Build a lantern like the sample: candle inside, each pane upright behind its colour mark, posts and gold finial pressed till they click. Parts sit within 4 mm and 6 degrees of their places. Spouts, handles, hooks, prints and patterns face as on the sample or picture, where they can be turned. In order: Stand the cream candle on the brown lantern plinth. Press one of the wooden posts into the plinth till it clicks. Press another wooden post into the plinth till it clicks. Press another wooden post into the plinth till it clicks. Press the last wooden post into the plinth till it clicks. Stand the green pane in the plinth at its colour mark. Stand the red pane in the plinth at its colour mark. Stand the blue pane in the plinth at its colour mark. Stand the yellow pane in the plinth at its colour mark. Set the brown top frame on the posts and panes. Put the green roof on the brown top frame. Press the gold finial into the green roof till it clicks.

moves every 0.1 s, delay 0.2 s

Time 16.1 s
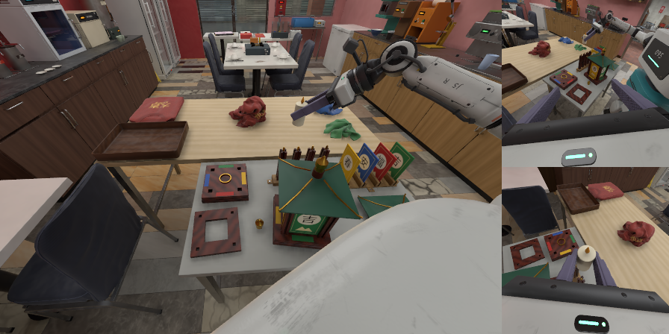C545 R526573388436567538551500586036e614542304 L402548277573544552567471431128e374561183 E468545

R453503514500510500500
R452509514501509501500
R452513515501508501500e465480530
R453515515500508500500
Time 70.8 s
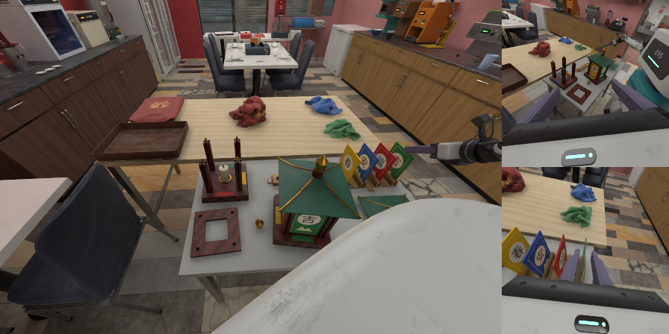C545 R650611387496561579600498506028e620572266 L402547276573544552567471431128e374561183 E468545

hold
hold
hold
R500503502
R499505505
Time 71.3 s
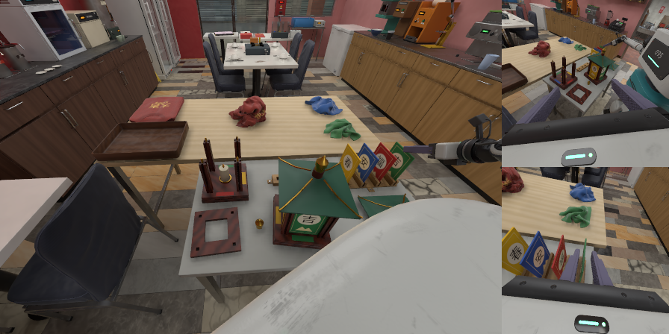C545 R650611387497561579600498506028e620572266 L402547276573544552567471431128e374561183 E468545

R498509511
R498513515
R499514518
R499514518
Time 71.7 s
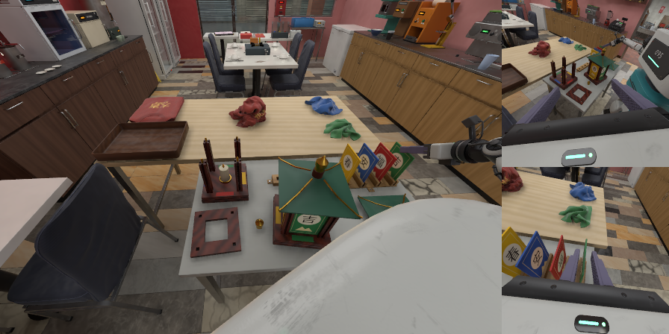C545 R649614391496561579600498506028e620572268 L402547277573544552567471431128e374561183 E468545

R499510513
R500506508
hold
hold
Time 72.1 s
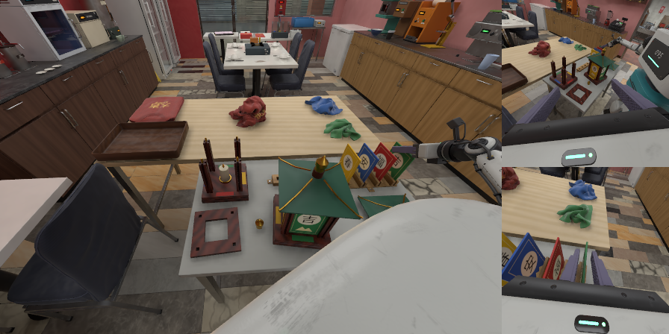C545 R649620398496561579600498506028e618573277 L402547276573544552567471431128e374561183 E468545

R500500500
hold
R500500500500500499472
hold
hold
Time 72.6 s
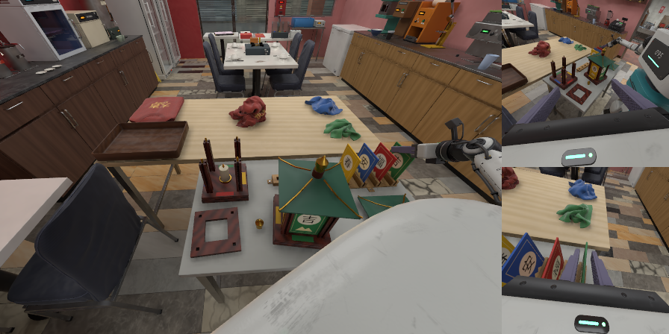C545 R649620398497561579600497506028e618573277 L402547276573544552567471431128e374561183 E468545

hold
hold
hold
hold
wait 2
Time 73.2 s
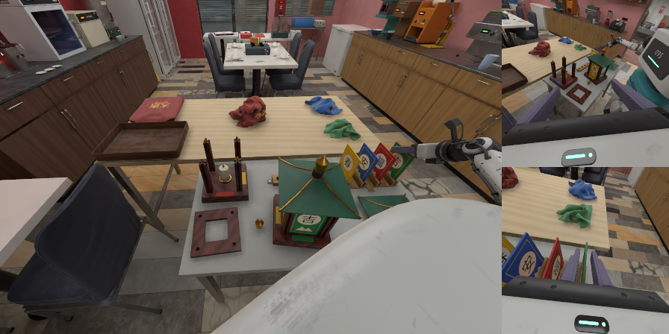C545 R649620398497561579600497506016e618573277 L402547277573544552567471431128e374561183 E468545

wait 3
R500496500
R500491500e501499500
R499483501e502496500
R498476501500499500500e504492499
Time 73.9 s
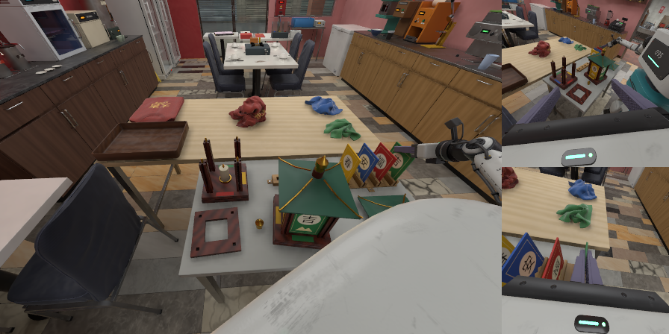C545 R649619398497561579600497506004e618572277 L402547276573544552567471431128e374561183 E468545

R496468502500497500500e505488501
R494462504500496500500e505487505
R489458509500492500500
R485456512500488500500
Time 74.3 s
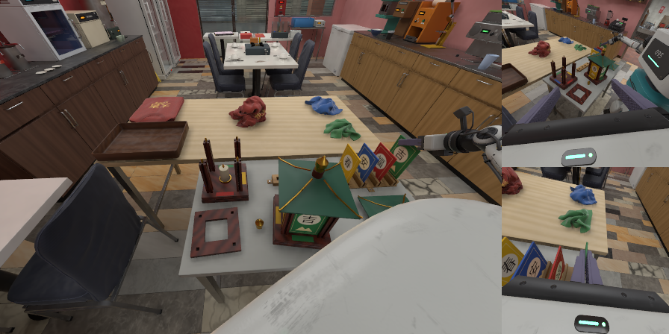C545 R648607398495561579600497509004e620568277 L402548277573544552567471431128e374561183 E468545

R482453514500486501500
R480452516500485500500
R477454516500484500500
R474458513499485500500
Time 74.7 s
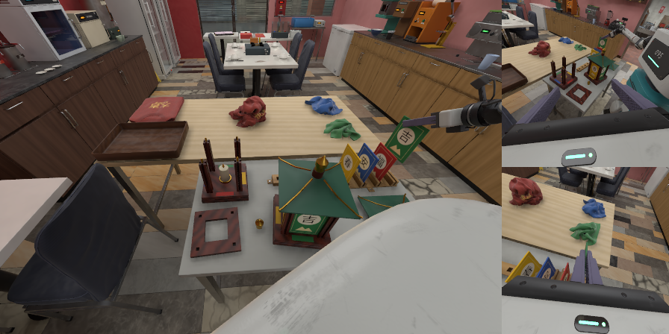C545 R641587404480562576596498528004e620556288 L402547276573544552567471431128e374561183 E468545

R468465509500487500500
R461473506500489500500
R454482502500490500500e498502502
R449489498500491500500e501508497
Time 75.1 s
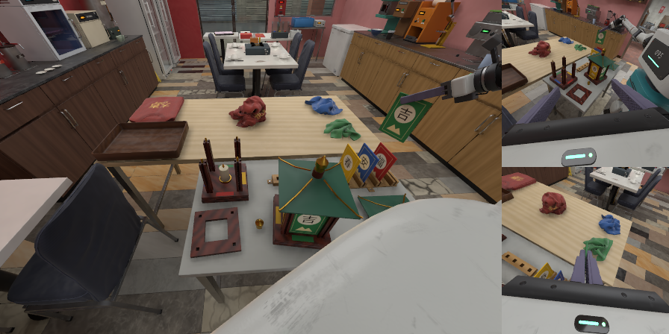C545 R628569409464562570588498548004e618546298 L402547277573544552567471431128e374561183 E468545

R446492497500491501500e501507496
R445493496500491501500
R445492496500492501500
R445492496500492501500
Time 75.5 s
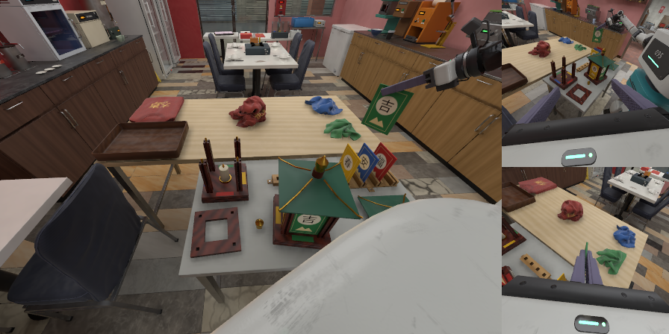C545 R605564408454562564580498560004e618549297 L402547277573544552567471431128e374561183 E468545

R445492497500492500500
R445492497500492500500
R446492497500491501500
R446492496500491501500
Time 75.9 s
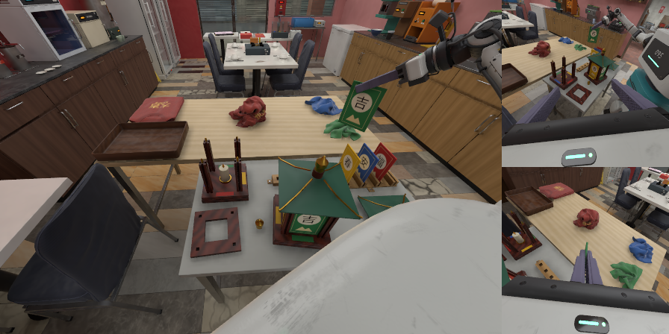C545 R580561407447562558573498569004e617547298 L402548277573544552567471431128e374561183 E468545

R446492496500491500500
R446493496500491500500
R445494495500490500500
R445495494500489501500
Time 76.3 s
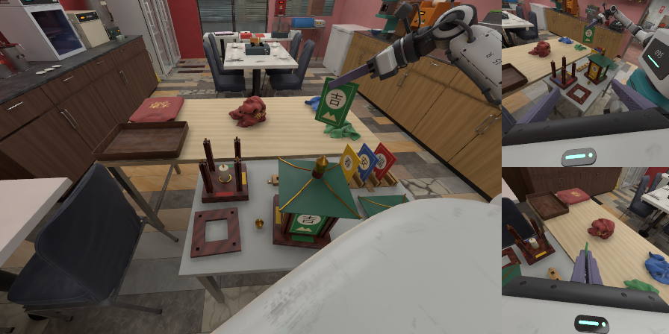C545 R556558405439562550563498578004e614541304 L402548277573544552567471431128e374561183 E468545

R445497492500487501500
R445499491500485500500e481478520
R446499491500485500500
R447497492500485501500
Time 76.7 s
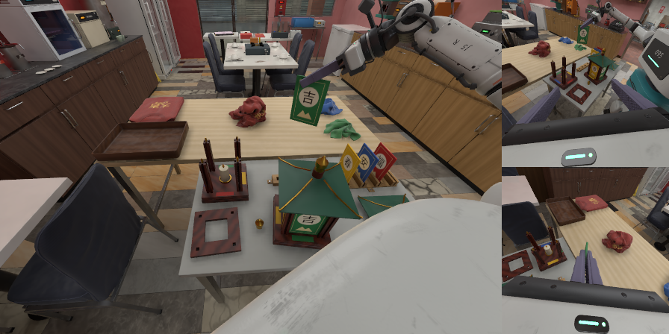C545 R530556402431562537547499588004e607533312 L402547277573544552567471431128e374561183 E468545

R446500491500485501500
R446500491500485500500
R446500491500485500500
R446499491500485500500
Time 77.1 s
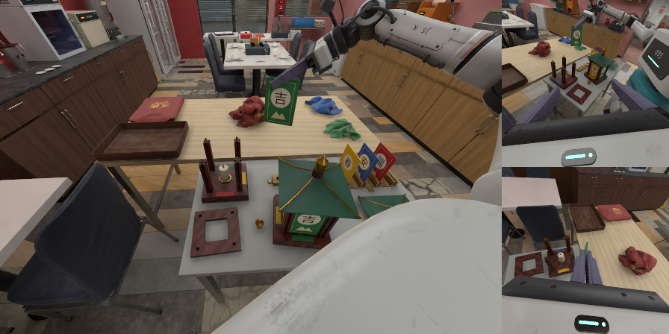C545 R506556398424562520525499597004e595525322 L402547276573544552567471431128e374560183 E468545

R446500491500486501500
R447502492500487501500e455495519
R449507494500490500500e455497516
R452511497500493500500e458502512
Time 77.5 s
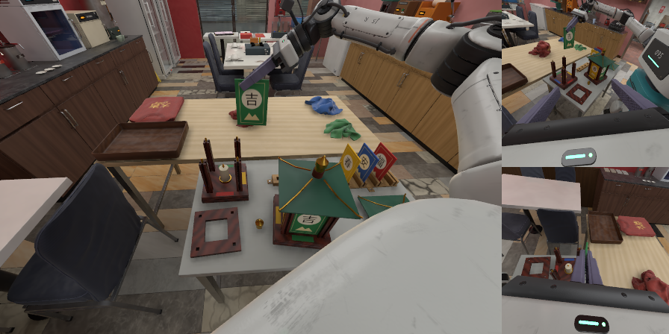C545 R485556394421561504505500600004e581523330 L402547277573544552567471431128e374560183 E468545

R460516498500496501500
R470520500
R482519501501500500500
R492516501
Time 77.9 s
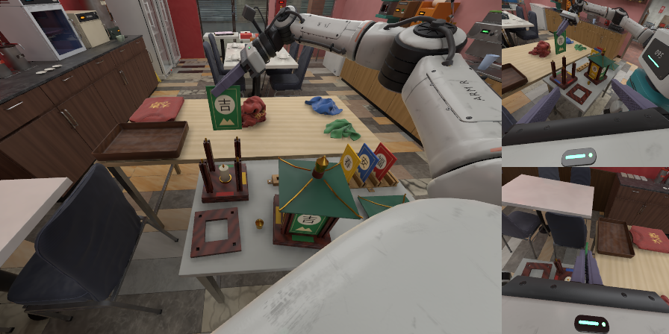C545 R464561392421561494492500600004e562523336 L402548277573544552567471431128e374561183 E468545

R498511501
R500507499
hold
hold
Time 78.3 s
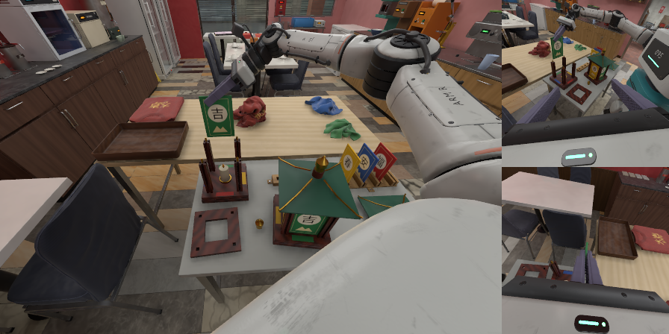C545 R458569392421561494492500600004e558527337 L402547276573544552567471431128e374561183 E468545

hold
R500500501
hold
hold
hold
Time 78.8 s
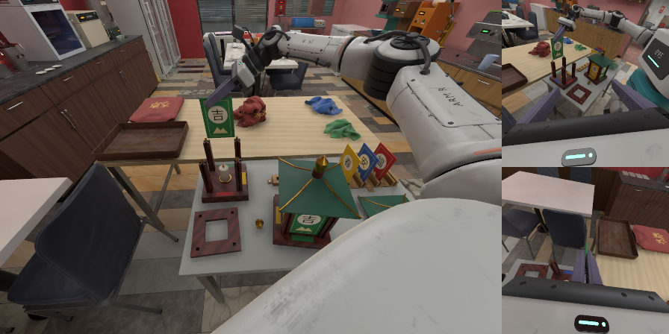C545 R459569392421561494492500600004e558527337 L402547276573544552567471431128e374561183 E468545

R500501499
R500503499
R501506499
R501509499
R501510499
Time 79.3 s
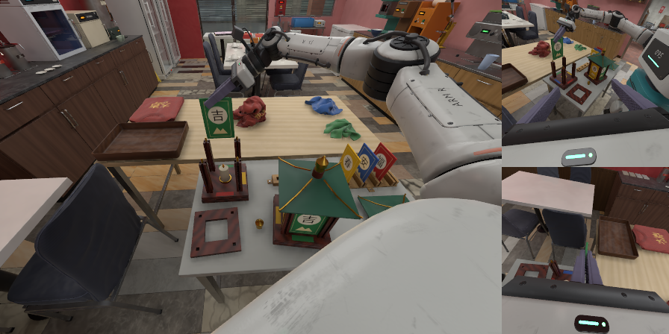C545 R458570392421561494492500600004e559527337 L402547276573544552567471431128e374561183 E468545

R500509500
R500507500
R500504500
R500502500
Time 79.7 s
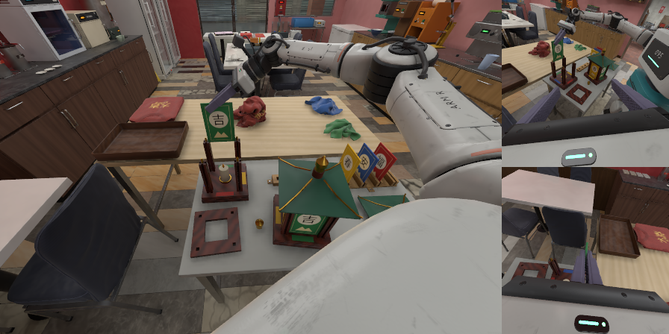C545 R459574392421561494492500600004e559529338 L402547276573544552567471431128e374561183 E468545

hold
hold
R500505500
R500512500
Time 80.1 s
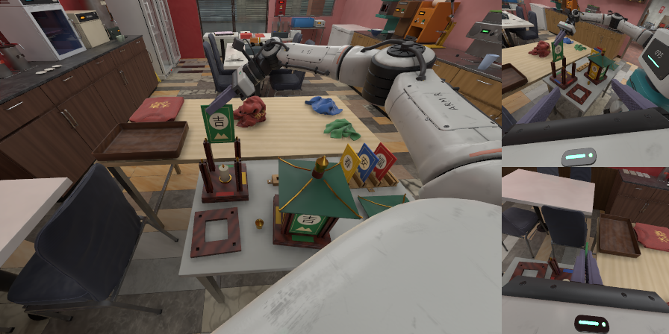C545 R459575392421561494492500600004e559530338 L402547276573544552567471431128e374561183 E468545

R500521500
R500529500
R500535500
R500536500
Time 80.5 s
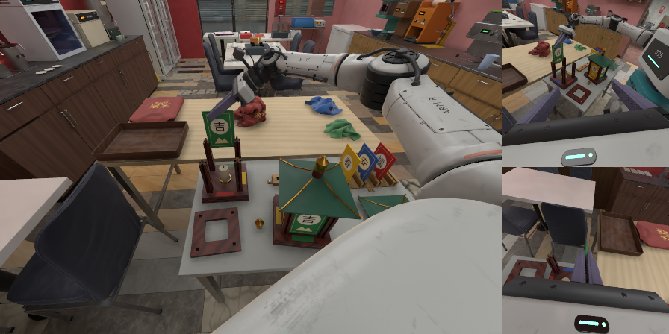C545 R459582392421561494492500600004e559532338 L402547277573544552567471431128e374561183 E468545

R500537500e496516501
R500536500e495517500
R500534500500501500500e496518500
R501531500e494516501
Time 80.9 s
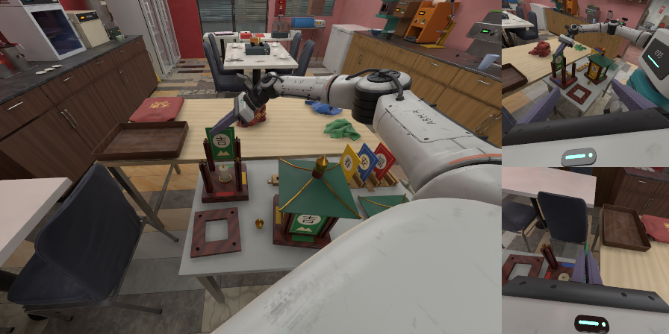C545 R459600392421561494492500600004e557542338 L402547276573544552567471431128e374561183 E468545

R500523500e493511501
R500515500
R500509500
R500504500
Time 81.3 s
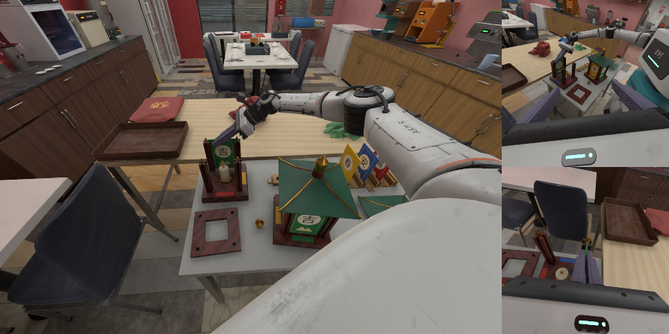C545 R459611392421561494493500600004e556547338 L402548277573544552567471431128e374561183 E468545

R500501500
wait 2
R500500499500500500524
hold
R500500500
hold
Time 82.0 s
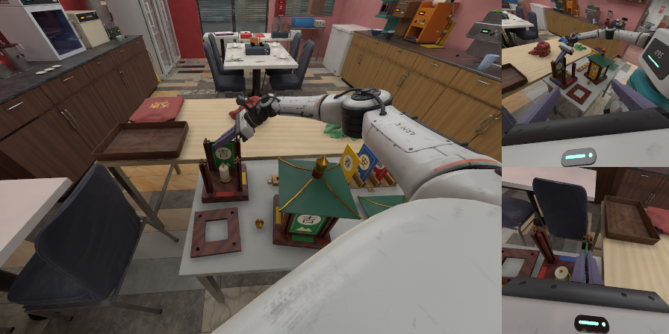C545 R459613392421561495493500600004e555548338 L402548276573544552567471431128e374561183 E468545

hold
hold
hold
hold
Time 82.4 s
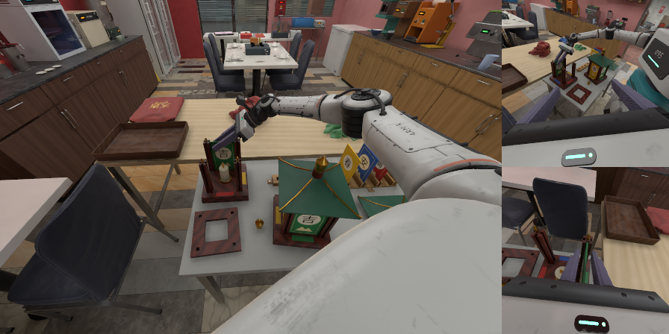C545 R459613392421561495493500600028e555549338 L402548276573544552567471431128e374561183 E468545

R503498500
R507495500
R513490501
R518485502
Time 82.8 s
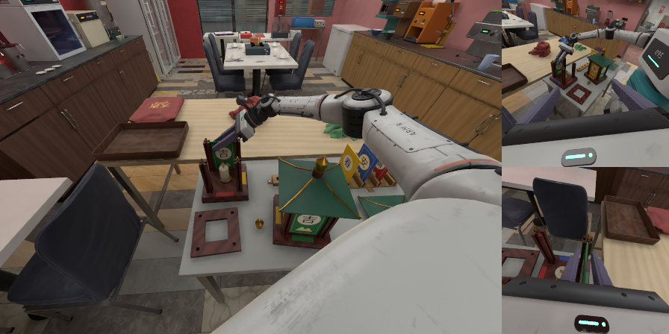C545 R459612392421561495493500600028e556548338 L402548276573544552567471431128e374561183 E468545

R522478501499502500500
R524472500499505500500
R527469500500509500500
R530470499500512500500
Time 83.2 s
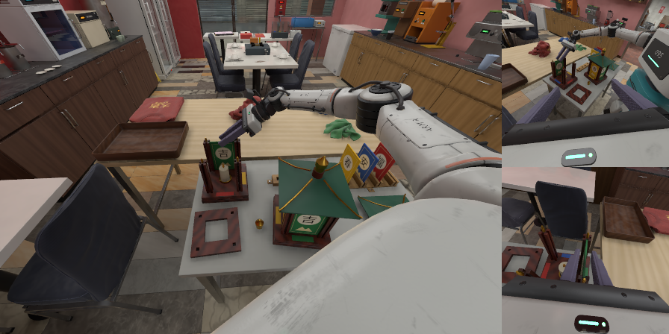C545 R468604392421561496496500600028e568542337 L402548276573544552567471431128e374561183 E468545

R537477498499513499500
R543485497499513498500
R548494497499513497500
R552500497498512497500
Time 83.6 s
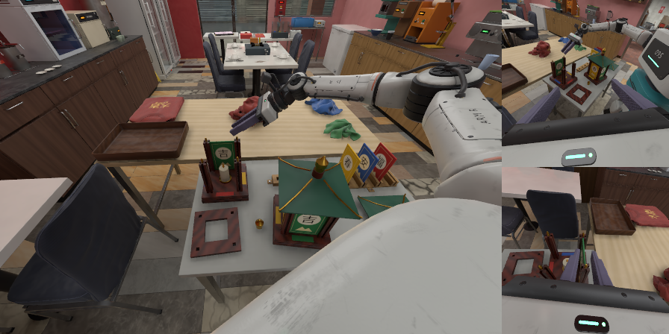C545 R483592392422562511514500599028e588534329 L402548277573543552566471431128e374561183 E468545

R554502497498512497500
R554502496498512496500
R554502496498512496500
R554502497499512496500
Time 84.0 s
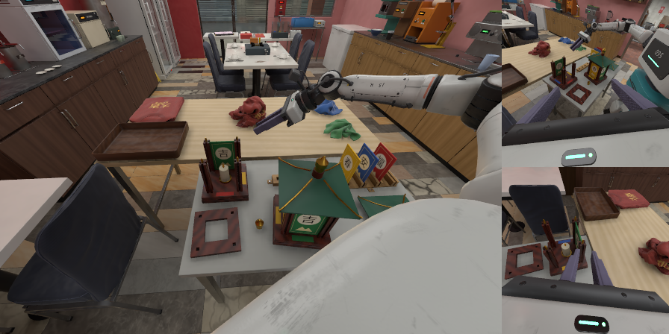C545 R506592391429566525534501594028e605536316 L402548276573544552566471431128e374561183 E468545

R554502497499512496500
R554502497499512497500
R554504497499513497500
R554506496499514498500e515519467
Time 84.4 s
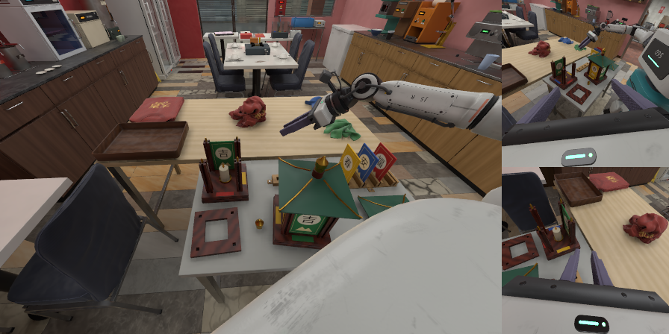C545 R528593389437569535549500587028e614541305 L402548276573544552566471431128e374561183 E468545

R554507496499514499500e513520466
R554509496500515499500e510516468
R554510496500515499500e508514468
R553509496500515499500
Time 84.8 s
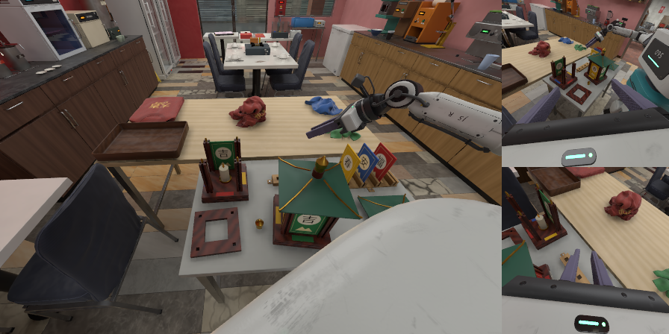C545 R555595388449571548569500573028e622551285 L402547276573544552567471431128e374561183 E468545

R554508496500515499500
R554509496500515499500e503508474
R554509496501516499500e502507475
R555510496501516499500e501506477
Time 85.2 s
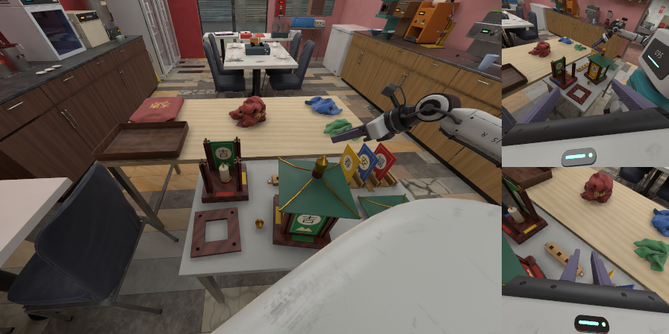C545 R580599386463572559584499555028e625556272 L402548277573544552567471431128e374561183 E468545

R555509496500516500500e500506481
R555509496501515500500e500504483
R555509495502515500500e499505483
R554508496503515500500e498507486
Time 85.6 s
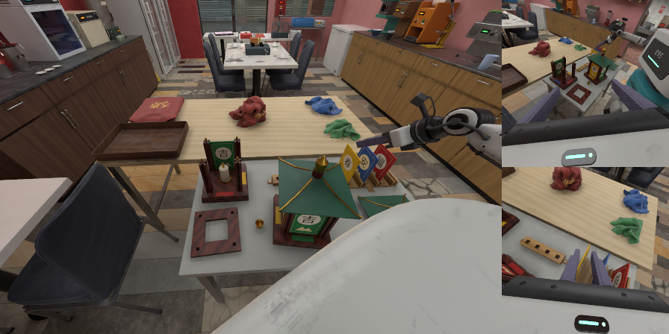C545 R604603384478571567594498533028e625558263 L402547277573544552567471431128e374561183 E468545

R547509499503513500500e498506491
R538511502503511500500e499504497
R526510506503508500500e499504502
R515509508501505500500e499504506
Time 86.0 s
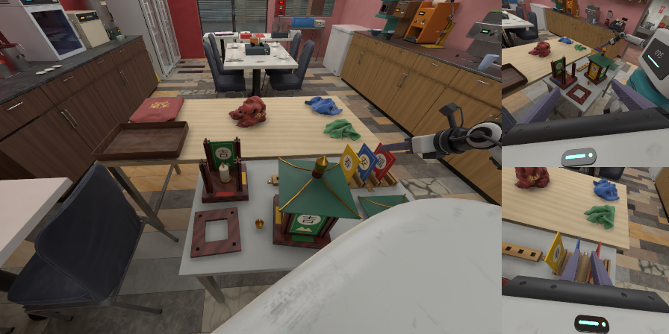C545 R626607383492568573599498513028e624561259 L402548277573544552567471431128e374561183 E468545

R506507507
R501505505
R500502503
hold
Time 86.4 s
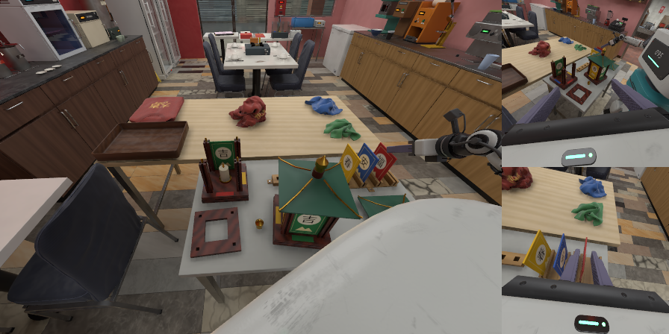C545 R632611386497567574600498507028e624562262 L402547276573544552567471431128e374560183 E468545

hold
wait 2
R500503502
R499506505501500499500
R498510509
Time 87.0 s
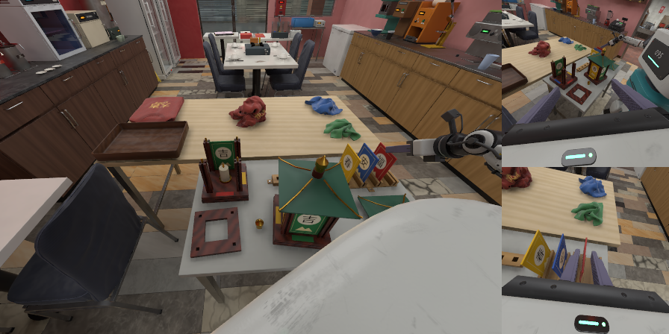C545 R632611386497567574600498507028e624562262 L402547277573544552567471431128e374561183 E468545

R499513513
R499515517
R499515517
R500511512
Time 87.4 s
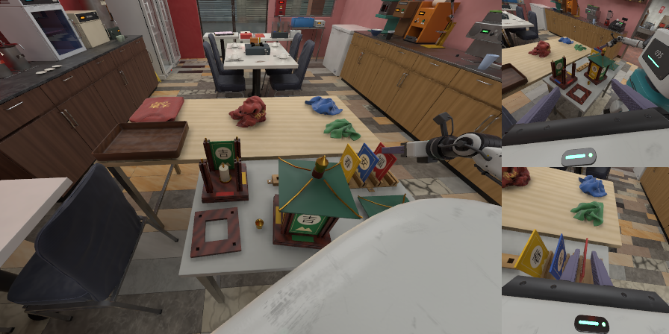C545 R632616391497567575600497507028e624562268 L402547277573544552567471431128e374561183 E468545

R500507507
R500503503
R500501501
hold
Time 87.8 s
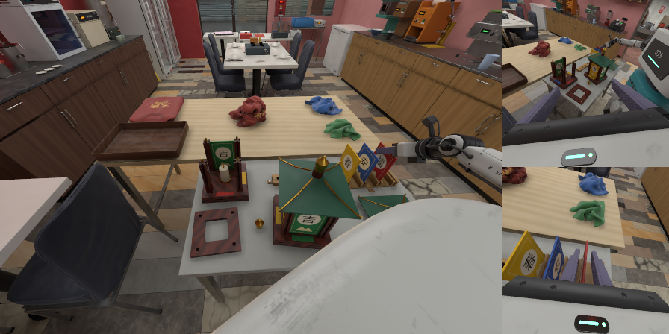C545 R631621396497567575600497507028e623562272 L402547277573544552567471431128e374561183 E468545

hold
R500500500500500500472
hold
hold
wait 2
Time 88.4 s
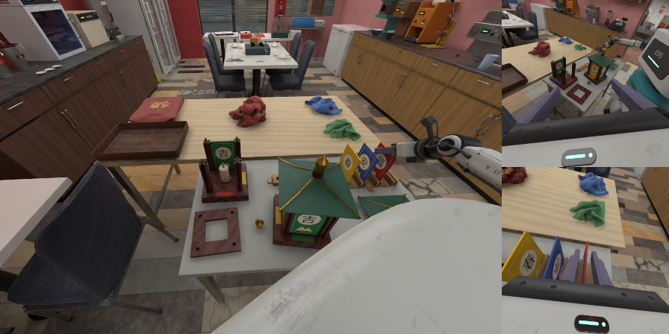C545 R631621396497567575600497507013e623562273 L402547276573544552567471431128e374561183 E468545

hold
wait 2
R500496500
R500491500
R499484500e501498498
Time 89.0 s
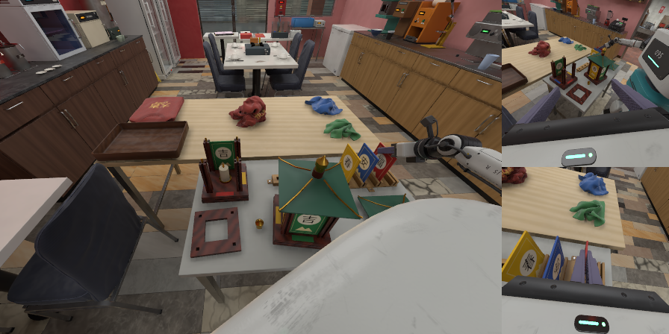C545 R631621396497567575600497507004e623562272 L402547276573544552567471431128e374561183 E468545

R499477500e501498497
R498469500e502494497
R495463500e502493496
R491458500500499500500e502492498
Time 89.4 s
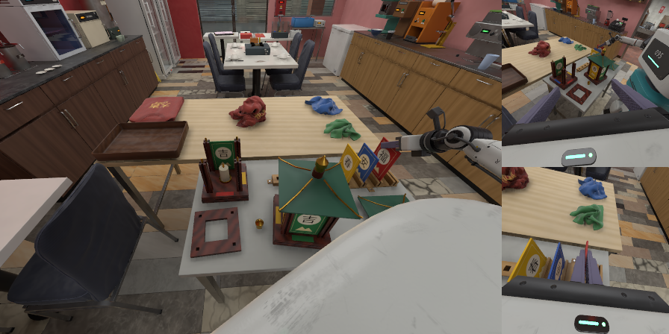C545 R631612396497567575600497507004e623561271 L402547276573544552567471431128e374561183 E468545

R489455499e502492500
R486452499500499500500
R484451499500498500500
R481453499500497500500e501492506
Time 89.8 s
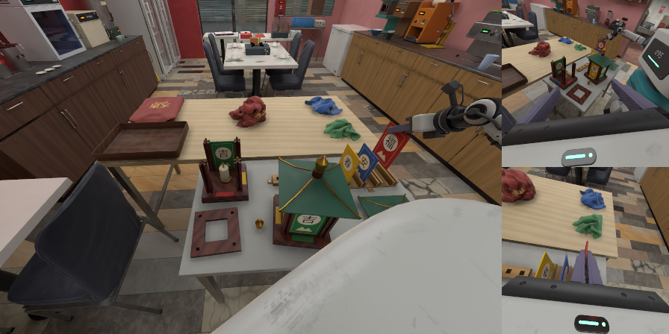C545 R627593396497567574600497508004e624558271 L402548277573544552567471431128e374561183 E468545

R476457498500495500500e500495508
R469465496500492500500e499498508
R461474495500490501500
R454482494500487501500
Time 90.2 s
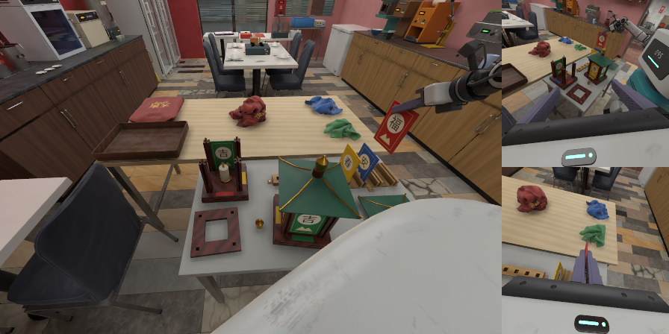C545 R617573394492567574599496514004e625554273 L402547276573544552567471431128e374560183 E468545

R448488492500484500500
R445490491500483500500e499499507
R445491491500483501500e498500510
R446491490499483501500e497498514
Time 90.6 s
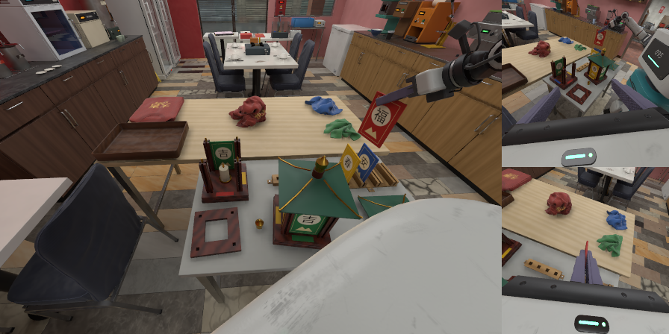C545 R593565391475567570593497537004e625552277 L402547277573544552567471431128e374561183 E468545

R446491490499483501500
R446490490500484501500
R446490490500483500500
R446490490500483500500
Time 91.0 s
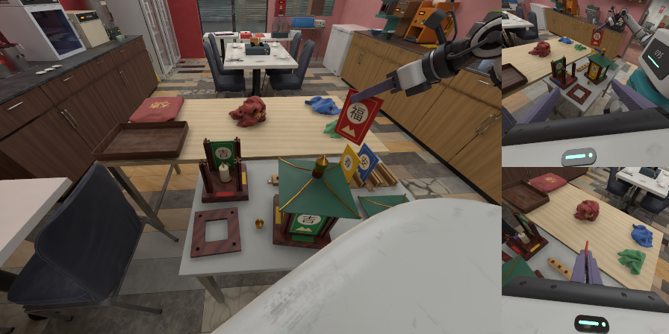C545 R569561386457567561580498559004e623550283 L402547277573544552567471431128e374561183 E468545

R446491489500484501500
R446493489500484501500
R447495489500484500500
R447496489499484500500
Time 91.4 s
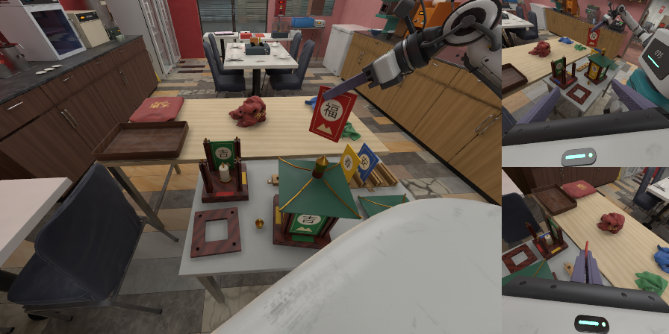C545 R544557381443567548563498578004e620545293 L402547277573544552567471431128e374561183 E468545

R447498489499484501500
R447498489500484501500
R447498489500484501500
R447499489500484500500
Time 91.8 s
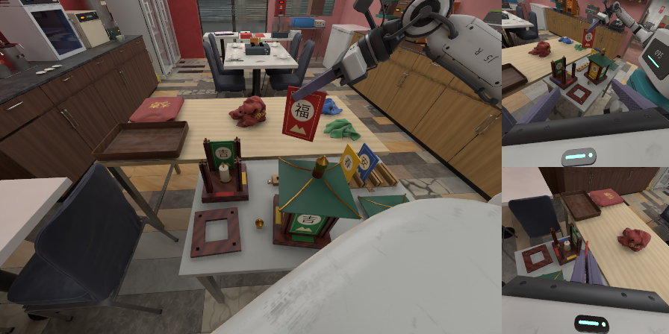C545 R523556377434567533544499590004e616540302 L402547277573544552567471431128e374561183 E468545

R447499489500485500500e475483527
R448498488500485501500
R449497489500485501500
R449501489500485501500
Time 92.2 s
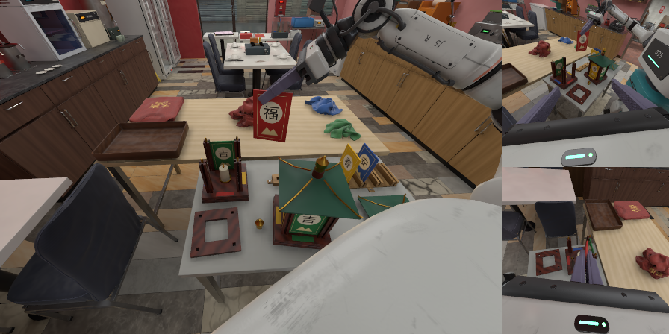C545 R497556371427567514518500598004e603532317 L402547277573544552567471431128e374561183 E468545

R449504489500487501500
R452509488500490500500
R456514489500492500500
R464519491501495501500e476499512
